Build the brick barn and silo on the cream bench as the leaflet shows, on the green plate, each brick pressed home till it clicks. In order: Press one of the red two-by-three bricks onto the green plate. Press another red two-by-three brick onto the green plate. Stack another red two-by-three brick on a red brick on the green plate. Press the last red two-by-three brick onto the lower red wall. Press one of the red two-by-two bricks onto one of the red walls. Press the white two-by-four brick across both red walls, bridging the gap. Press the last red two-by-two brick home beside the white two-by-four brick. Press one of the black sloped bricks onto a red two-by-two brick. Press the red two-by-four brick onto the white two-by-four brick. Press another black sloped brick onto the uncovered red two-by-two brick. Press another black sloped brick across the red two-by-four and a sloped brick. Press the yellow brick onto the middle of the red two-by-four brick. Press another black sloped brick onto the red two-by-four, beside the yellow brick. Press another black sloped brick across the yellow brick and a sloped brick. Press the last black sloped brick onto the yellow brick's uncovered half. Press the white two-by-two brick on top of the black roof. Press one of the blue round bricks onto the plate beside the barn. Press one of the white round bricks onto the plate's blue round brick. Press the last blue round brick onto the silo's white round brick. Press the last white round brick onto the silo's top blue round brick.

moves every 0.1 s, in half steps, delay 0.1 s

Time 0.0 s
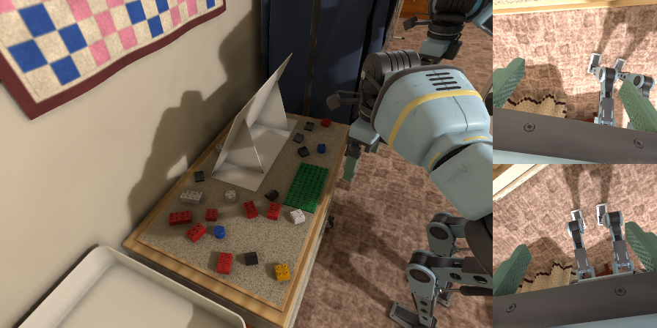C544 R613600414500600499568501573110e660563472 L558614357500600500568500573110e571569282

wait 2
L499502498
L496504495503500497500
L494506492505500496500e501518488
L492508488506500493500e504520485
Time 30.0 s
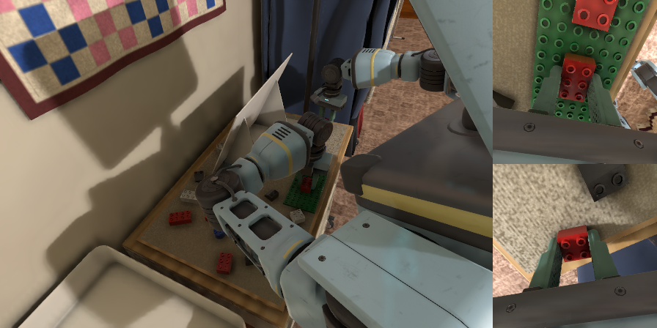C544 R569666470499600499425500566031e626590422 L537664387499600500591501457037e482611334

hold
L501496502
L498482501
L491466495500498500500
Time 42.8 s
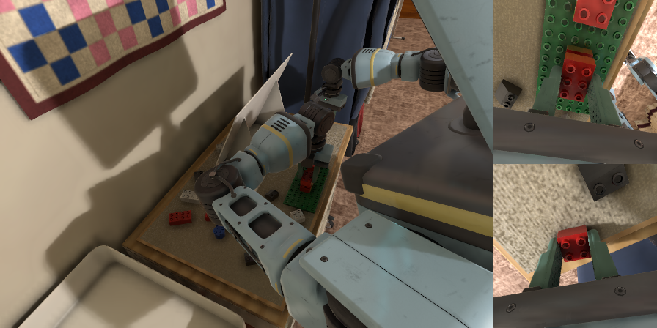C544 R569666470499600499425500566031e626590422 L537657388499600500591501458031e482608335

L499508498
L499514498500502500500
L502510499
L505504502
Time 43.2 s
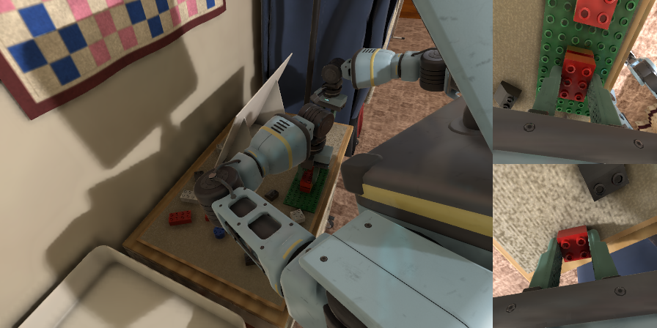C544 R569666470499600499425500566031e626590422 L537658388499600500590501457031e481609335

L502504504
L497506503
L496512502
L498522501
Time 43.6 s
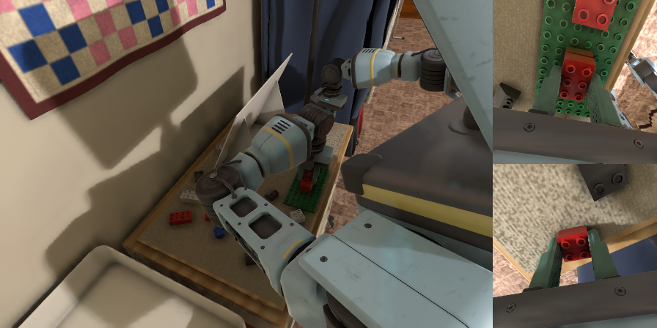C544 R569666470499600499425500566031e626590422 L537659388499600500590500457031e482609335

L500528500
L500530500500500500500
hold
hold
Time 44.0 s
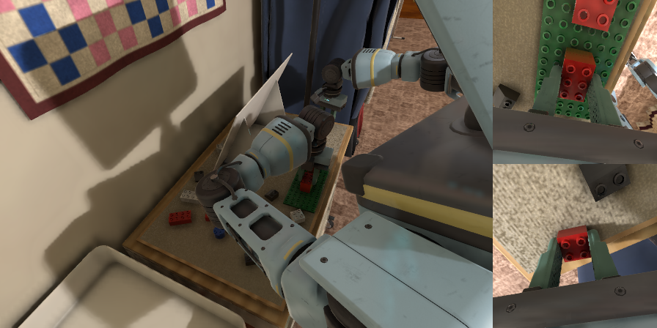C544 R569666470499600499425500566031e626590422 L537660388499600500590501457031e482609335

L498516501
L498504501500500500512
L498502501
hold
L500500500
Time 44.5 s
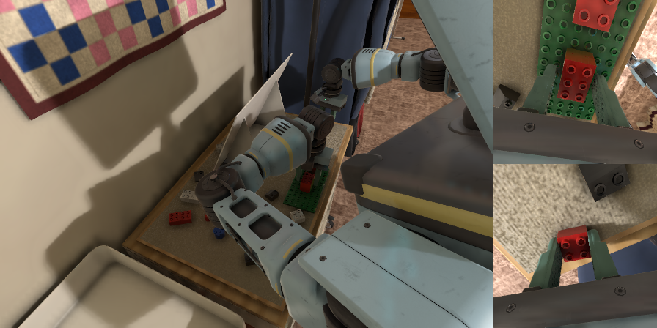C544 R569666470499600499425500566031e626590422 L537660388499600500590501457043e482609335

hold
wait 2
R498494486500498500500 L496482495500498500500e491486500
R496484467500494500500 L490462487500496500500e480478496
R485470437500488500500 L466448465500484500500e458478475
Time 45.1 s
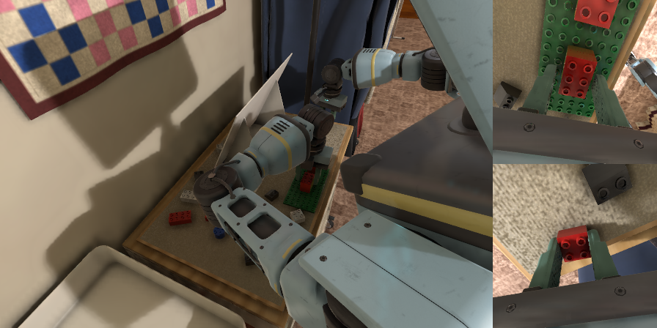C544 R569666468499600499424500565031e627590422 L536657387499600500591501458043e481608335

R470462408500482500500e525464502 L437446443500470500504e438482451
R458458392502480499500e513462501 L407458435499452498500e423488427
R456460388499482498500e500468500 L387474439499440498500
R454466385499484498500e487476499 L374490454497432499500
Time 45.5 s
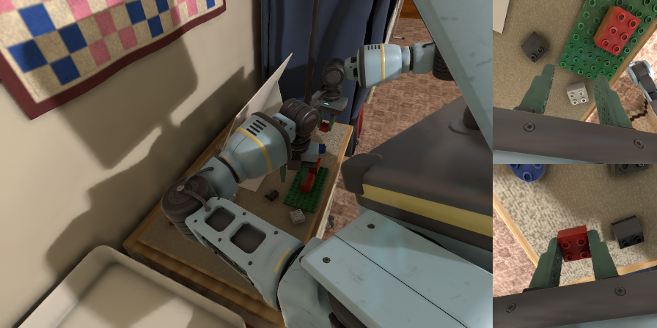C544 R563658452499600500418499557031e633583423 L524648378500600501597501478047e469604325

R453468385499484498500e475478498 L370496469498428501500
R454472383500486500500e468480497 L366506481498424501500
R457480386500490500500e465482496 L365510493500422500500
R462490396500492500500e458490495 L365516506500422500500
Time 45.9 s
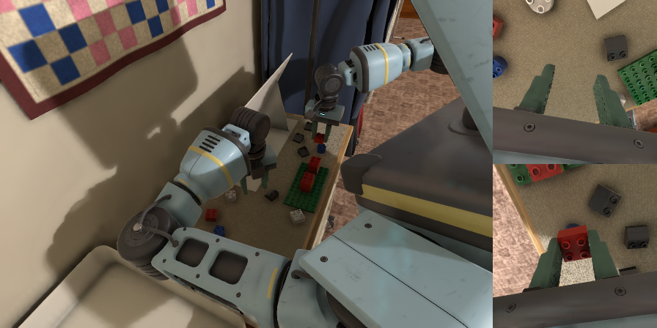C544 R552651424499600500411499546031e628578422 L493647370500600500593500537047e456604307

R469502413497494499500e458500495 L367522516500422500500
R481510443e474502496 L371526525500424500500
R492516468 L376530532500428500500
R497510488 L390532539500436500500
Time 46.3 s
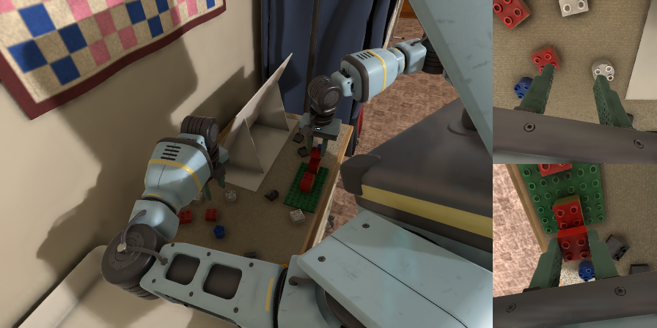C544 R546651408500600500410500543031e621577422 L465652374501600500557500582047e452604299

L412536538498448501500
L439526530501464502500
L465516520501480502500
L485508511501492502500
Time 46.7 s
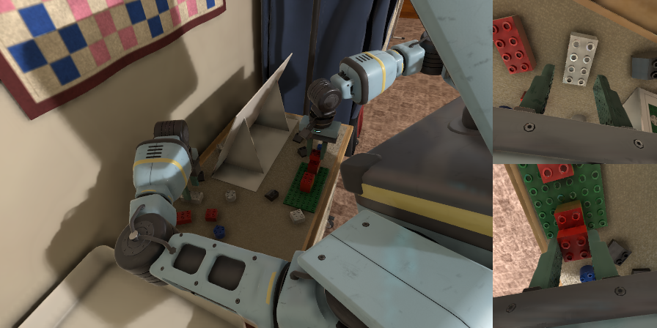C544 R546652407500600499410500543031e620577421 L448658381501600499528500596047e455605304

hold
R500500500
hold
hold
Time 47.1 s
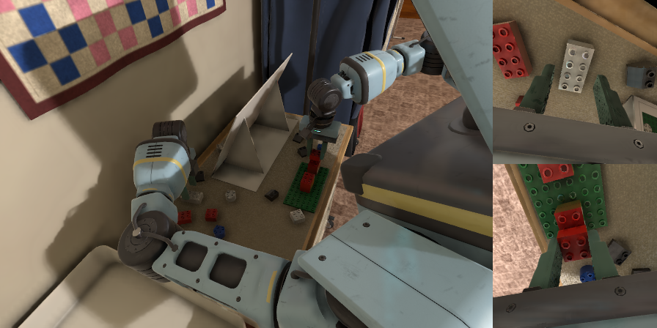C544 R546652407500600499410500543031e620577421 L446659382500600500524500597047e456605306

hold
R499500498
R501498497
hold
R500500500
hold
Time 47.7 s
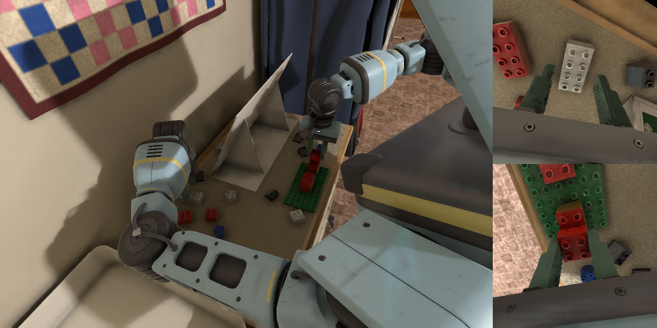C544 R546652407500600499410500543031e620577421 L447659382500600500524500597047e456605306

hold
R499508498500498500500 L500510500
R499516498 L500520500
R502514499499498503500 L500530500
R503504503 L500532500
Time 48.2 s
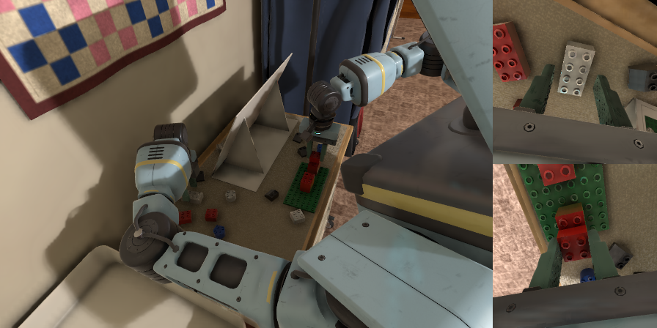C544 R546654406500600499409500542031e619578421 L447661382500600500524500597047e456606306

R502504504 L500524500
R497506503 L498514501501498502460
R496512502 L500506500501498502460
R500522500 L500504500500500500460
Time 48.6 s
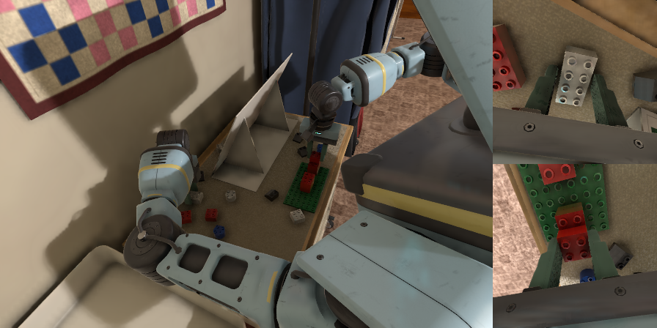C544 R546654407499600499409500542031e620579422 L447666382499600500524500597033e457608306

R500526500
R500528500
hold
hold
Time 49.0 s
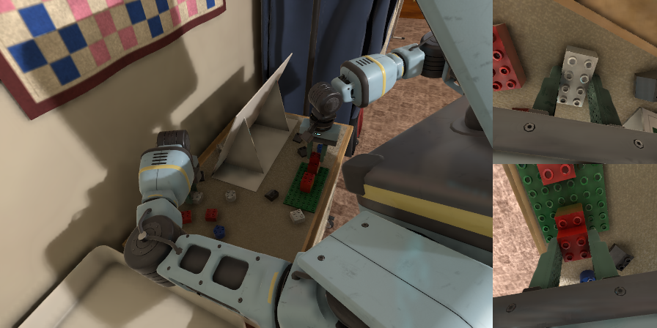C544 R546655407499600499409499542031e620580422 L447666382500600500524500597031e457608306

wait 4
L497502503
hold
L497504503
hold
hold
R500516500
R500506500500500500512
R500502500
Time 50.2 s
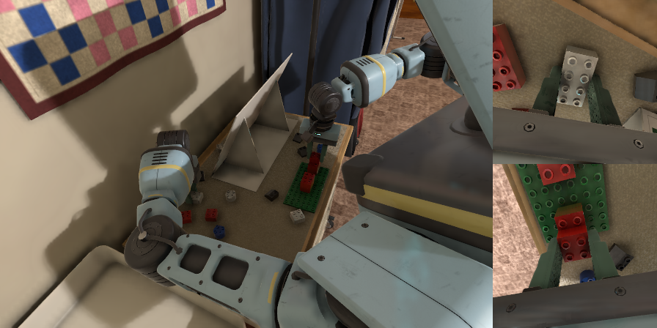C544 R546655407499600499409499542031e620580422 L447666382499600500524500597031e457608306

hold
hold
hold
hold
R500488500500506500500 L506490495500504500500
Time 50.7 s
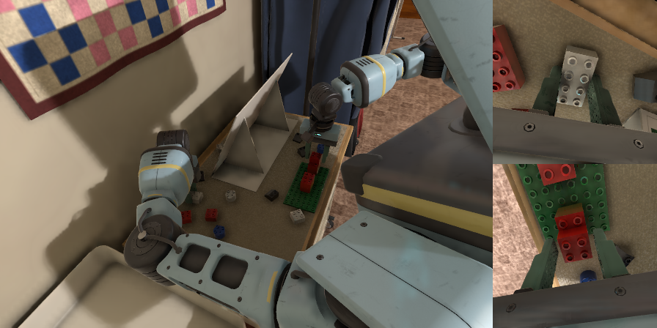C544 R546655406499600499409499542043e620580422 L446666382500600500524500597031e457608306

R501474502500518500500 L518474487500512500500
R501464506500540500500e502474499 L547456477500524500500e481482473
R501464513499560498504 L576448468499536498500
R500470524500576500500 L598450469499544498500
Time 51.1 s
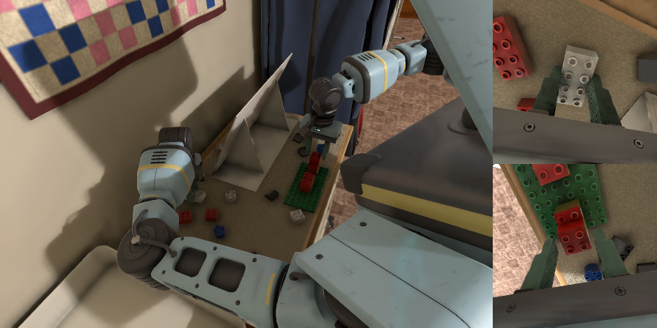C544 R546650407499600499416499555043e621577422 L451661380499600500533500594031e455607302

R500480535500586500500 L611460474499550498500
R505490544500588500500e509490500 L622470482497554499500
R507498550500588500500e509492500 L623476491497556499500
R513506553500588500500e512498501 L625484500499558498500
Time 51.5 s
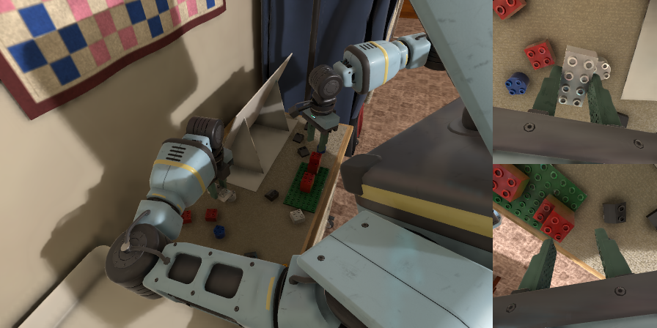C544 R547646413499600500455500589047e623574422 L471652374500600500560500580031e453605300

R520514559499588498500 L627488509499560498500
R529522564500588500500 L625492518498560501500
R536526565502584499500 L622494528500562500500e547496580
R540528559500574500500 L620496538499564498500
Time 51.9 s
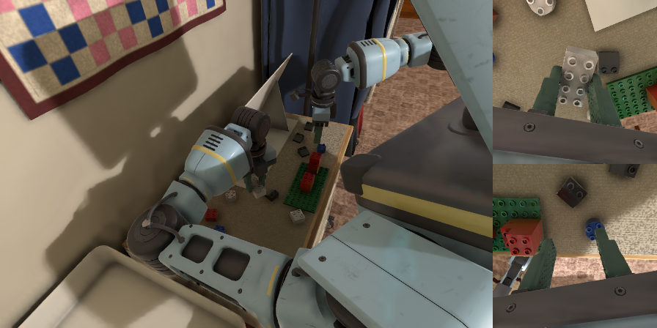C544 R551648426500600500527500596047e626575422 L501649375500600499590501543031e459606312

R536526552500560500500e525506502 L616500544499566498500
R530522537500542500500e522504501 L611504555500566500500
R521514521500526500500 L603506563502566499500
L585510562502558499500
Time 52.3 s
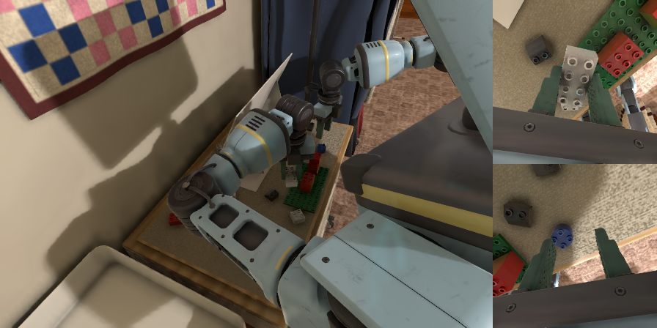C544 R558653437500600500565500576047e632577423 L523648382500600498600500501031e473604330

L563514557502548499500
R499500498502500499500 L538518540502532499500
L519518522502516499500
L506512508500506500500
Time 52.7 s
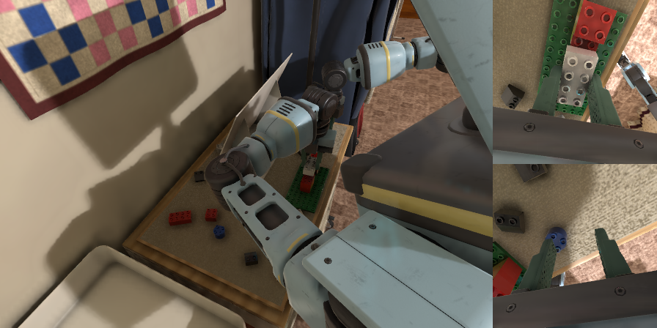C544 R560654438500600500571500571047e633578423 L540651396499600499592500460031e488603341

hold
hold
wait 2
L499500498
L501498497
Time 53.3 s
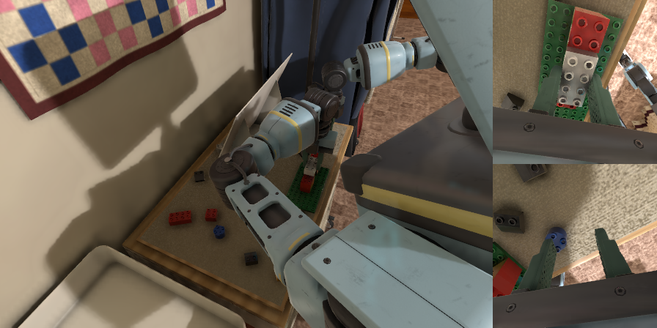C544 R560654438500600500571500571047e633578423 L541653397499600499591500458031e489604341

hold
hold
hold
L499506503
L500510504502502499500
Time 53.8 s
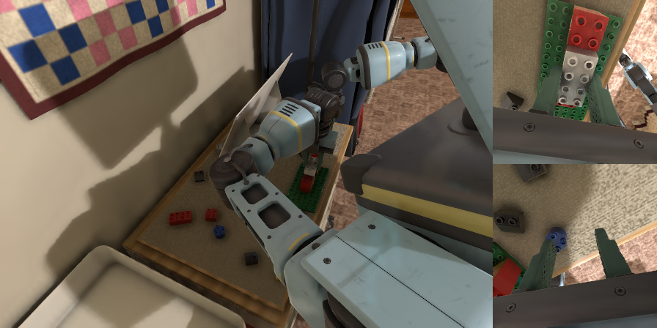C544 R560654438500600500571500571047e633578423 L541652396499600499591500458031e489604341

L502510504
L503504503
L501504502
L497504503
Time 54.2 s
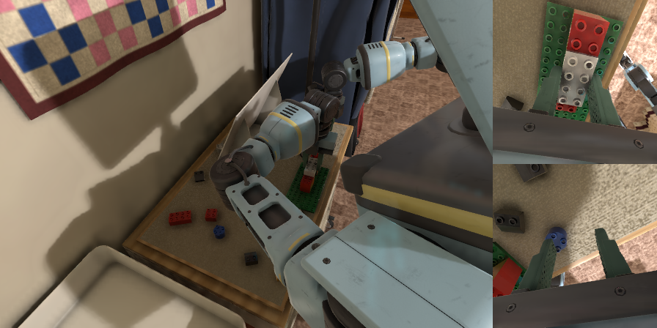C544 R560654438500600500571500571047e633578423 L542654397499600500590501457031e489605341

L498512501
L500520500
L500526500
L500528500
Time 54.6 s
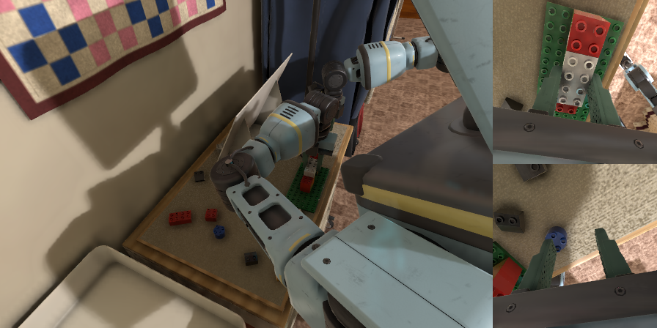C544 R560654438500600500571500571047e633578423 L542655397499600500590500457031e489605341

hold
hold
L500516500
L500504500500500500512e496496500
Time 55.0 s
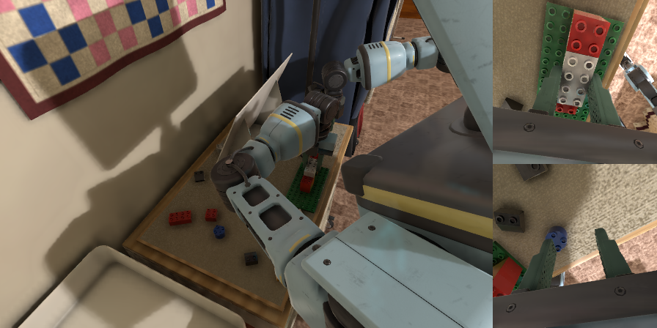C544 R560654438500600500571500571047e633578423 L542655397499600500590501457031e490605341

R499500503 L500502500
hold
hold
L499496498
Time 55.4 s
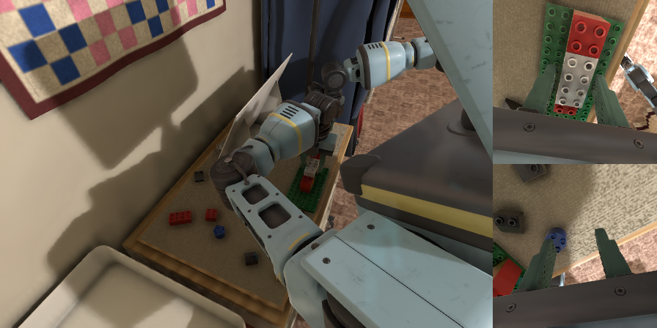C544 R560654438500600500571500571047e633578423 L542655397499600500590501457043e489605341

L497482499
L491468495500498500500
L477460482500496500500
L456460465500492500504
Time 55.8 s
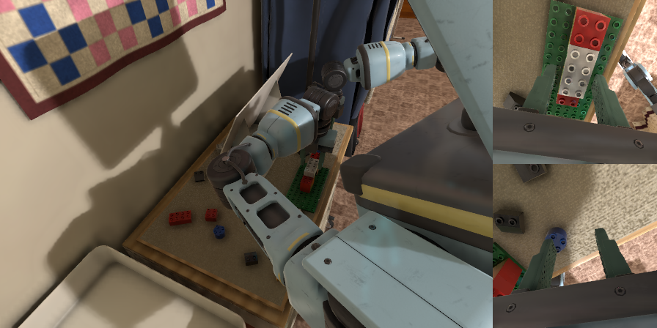C544 R560654438500600500571500571047e633578423 L541651397499600500590501457043e488603341

L428474447499490498500
L405492435499488498500e416500430
L395508433498486501500e415504418
L394512436500486500500e424506414
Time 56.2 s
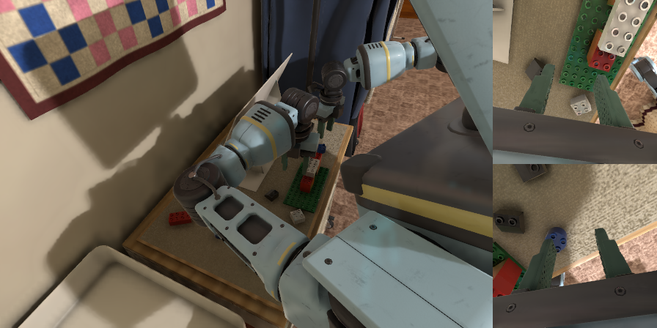C544 R560654438500600500571500571047e633578423 L523646385500600500594500465047e474602331

L392520441500486500500e430508409
L388520447500486500500
L386524453498486501500
L386524457498486501500
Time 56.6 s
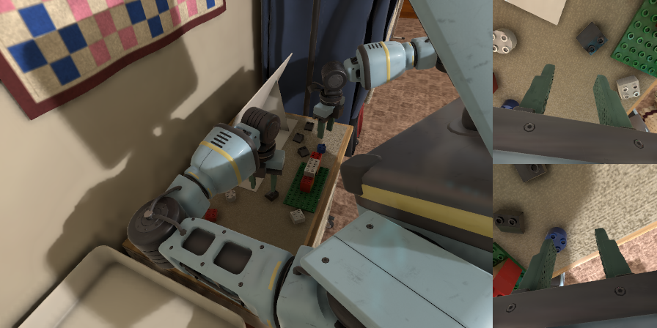C544 R560654438500600500571500571047e633578423 L500650373500600500597500475047e458603312

L384526462500486500500
L385526469500486500500
L399524475500488500500e482492445
L416520483500490500500
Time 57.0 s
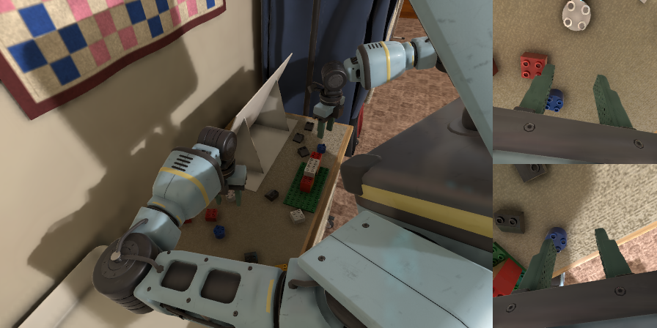C544 R560654438500600500571500571047e633578423 L475656365500600500599499485047e451604294

L441514491500492500500
L465510496
L484506498501498502500
hold
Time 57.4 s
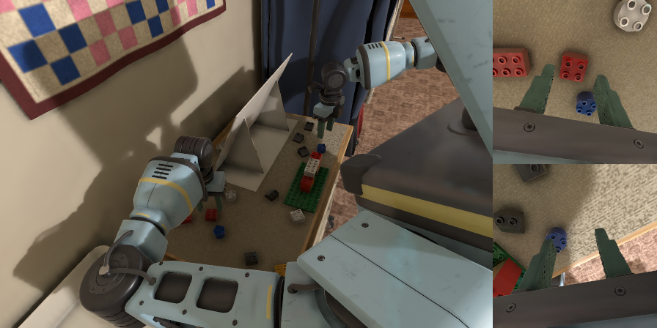C544 R560654438500600500571500571047e633578423 L464658364501600500599499490047e449603288

L500500500
hold
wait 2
L500510500498498501500
L501522502
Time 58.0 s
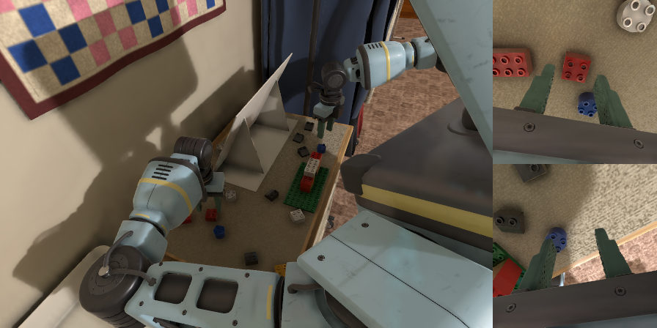C544 R560654438500600500571500571047e633578423 L464658364500600500600500490047e449603288

L503530501
L500532500
L500524500
L500514500
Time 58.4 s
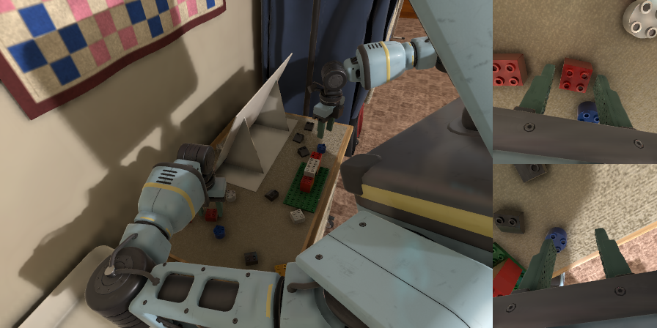C544 R560654438500600500571500571047e633578423 L464665364500600499600500491047e450605289

hold
hold
L500500500500500500460
L500500500500500500460
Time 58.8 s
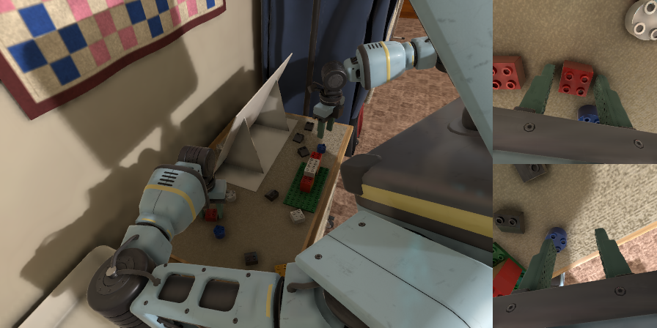C544 R560654438500600500571500571047e633578423 L464666364500600499600500491045e450606289

L500500500500500500462
hold
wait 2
L514496498
L534490498500502500500
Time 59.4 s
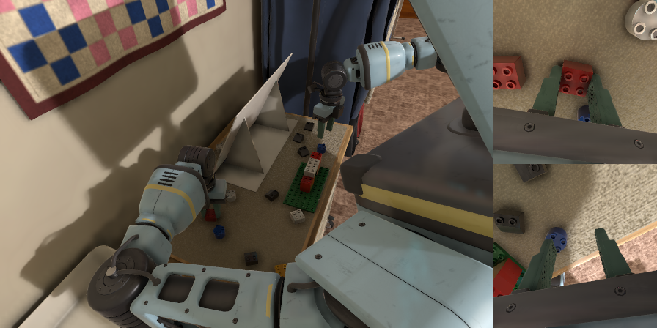C544 R560654438500600500571500571047e633578423 L464666364500600499600500491031e450606289

L563482504500506500500
L589474512500510500500
L606468525500514500500e515496557
L610466534500514500500e522494573
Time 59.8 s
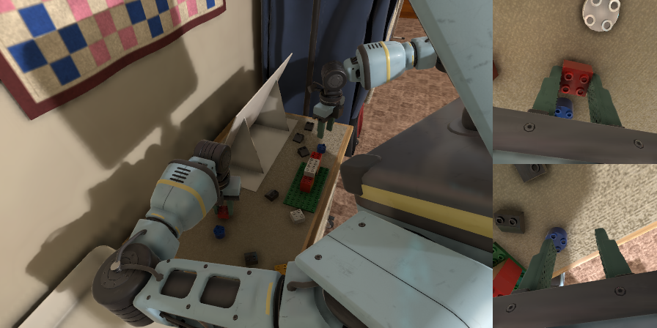C544 R560654438500600500571500571047e633578423 L474663364500600500599500488031e451607292

L610466540497516499500e531496583
L609468543499516498500e539496586
L606468546500518500500
L606472546500518500500
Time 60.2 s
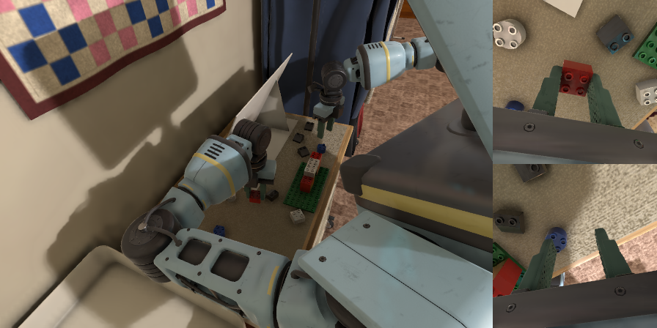C544 R560654438500600500571500571047e633578423 L497656371499600499597500477031e457606309

L609478547500518500500
L606484546500518500500
L594494539500516500500
L578504526500512500500
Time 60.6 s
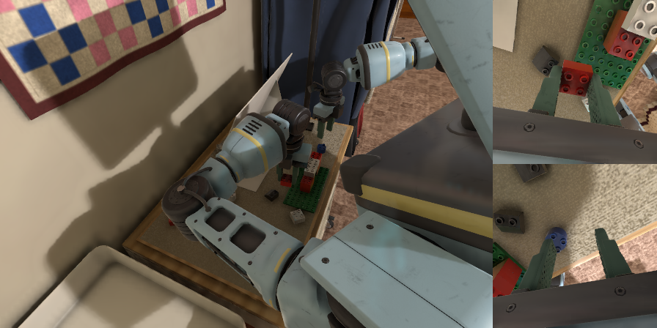C544 R560654438500600500571500571047e633578423 L523650382499600499593501463031e471605327

L552512514501508497500
L530514504501504497500
L513508501
hold
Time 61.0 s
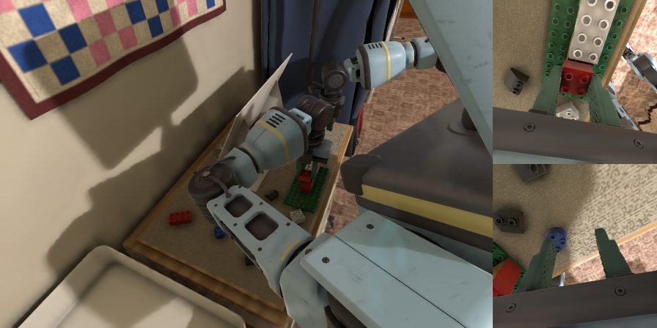C544 R560654438500600500571500571047e633578423 L535651386499600499590500457031e479606334

hold
hold
L498508501
L500514504501502502500
L502512504
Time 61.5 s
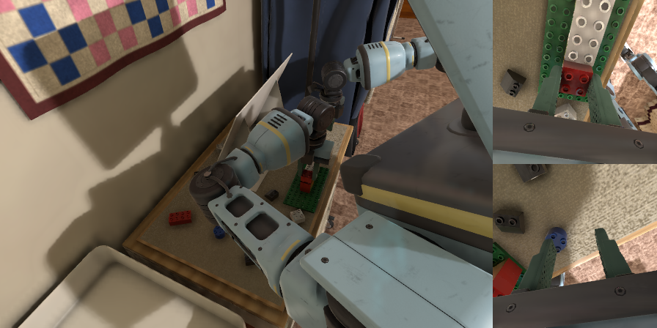C544 R560654438500600500571500571047e633578423 L536652386500600499590500457031e480607334

L505504502
L501504502
L497506503
L496514502e497498499
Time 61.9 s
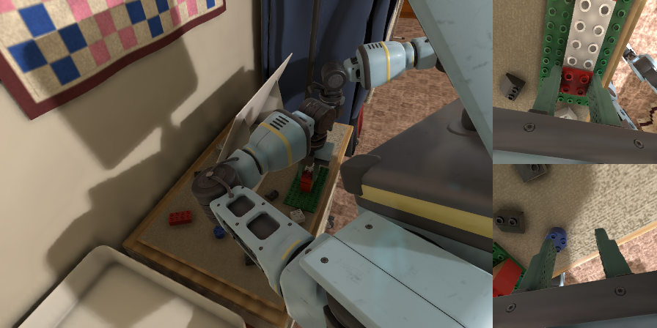C544 R560654438500600500571500571047e633578423 L537654386499600500590501456031e481607335

L498522501
L500526500500500500500
L500528500
L498530501
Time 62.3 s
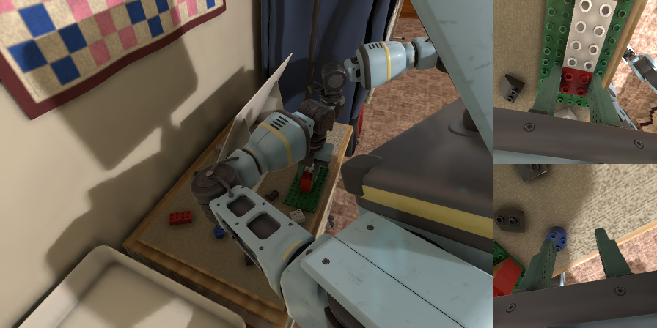C544 R560654438500600500571500571047e633578423 L536655386499600500590501456031e480606335

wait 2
L498516501
L500506500500500500512
L500502500
hold
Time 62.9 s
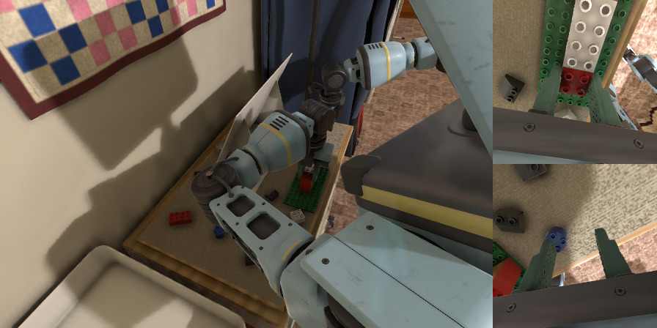C544 R560655438500600500571500571047e633578423 L536655386499600500590501456031e480607335

hold
R499500498 L499496498
R489500494500502500500 L497482497
R475500487500506500500 L491466495
